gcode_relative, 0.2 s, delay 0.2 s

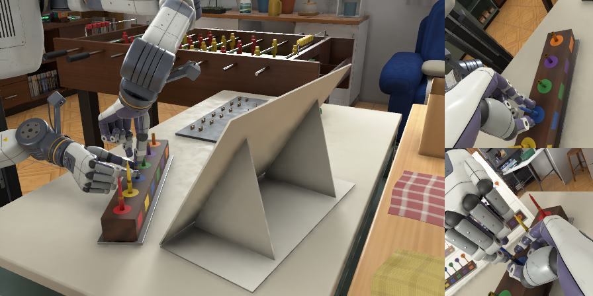R 474 79 73, 61 74 -28, 77 -64 0, 8, tips 15 31 124, 15 63 126, 6 44 72, -10 39 64, -21 39 58. L 478 84 107, 0 0 -100, 98 -17 0, 10, tips 15 -29 124, 15 -65 125, 7 -43 74, -10 -40 65, -21 -39 59. Base. Camera 1098 -397 448, -58 71 -40, 78 63 0

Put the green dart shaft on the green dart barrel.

T1 G91 G1 X-4.2 Y-4.6 Z1.8 A0.0 B0.0 C0.0 S7.9
T1 M100 (middle) 0.2 0.1 1.3
T1 M100 (ring) 0.0 0.9 0.8
T2 G91 G1 X0.0 Y0.1 Z8.1 A0.0 B0.0 C0.0 S10.3
